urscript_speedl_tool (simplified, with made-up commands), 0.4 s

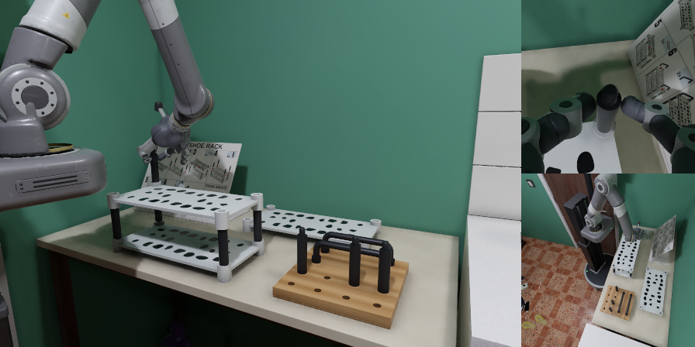R -331 160 1080, -58 60 55, 68 -2 74, 24, tips 0 -25 176, 30 94 176, 0 23 178, -30 95 177. Camera 410, 0 20 98, 100 2 0

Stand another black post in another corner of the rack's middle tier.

speedl(in_tool([0.001, -0.002, -0.006, 0.00, 0.00, 0.00]), a=5)
rq_move(195)
set_thumb([0.000, -0.009, 0.000])
set_index([0.000, 0.065, -0.039])
set_middle([0.000, 0.009, 0.000])
set_ring([0.000, 0.065, -0.040])
